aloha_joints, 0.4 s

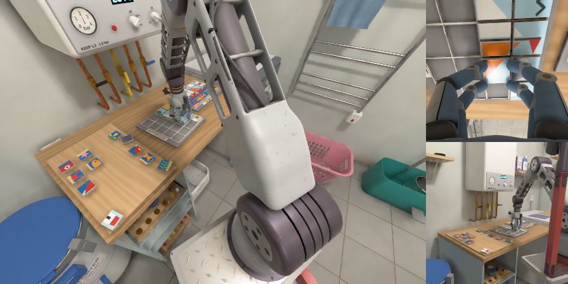R joints 4 42 95 -1 43 60, 891 -47 840, 0 -1 -100, 44 -90 0, 28, tips 18 -22 146, 18 23 147, -18 23 146, -18 -24 146. Torso joints 376. Base. Camera 291 148 1345, 56 -35 -75, -53 -85 0
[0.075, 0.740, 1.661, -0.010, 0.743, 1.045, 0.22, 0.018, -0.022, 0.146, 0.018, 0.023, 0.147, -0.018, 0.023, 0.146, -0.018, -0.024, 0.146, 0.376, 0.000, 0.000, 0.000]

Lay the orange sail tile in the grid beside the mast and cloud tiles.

[0.075, 0.751, 1.662, -0.011, 0.731, 1.045, 0.11, 0.018, -0.024, 0.146, 0.018, 0.023, 0.146, -0.018, 0.023, 0.147, -0.018, -0.023, 0.146, 0.376, 0.000, 0.000, 0.000]
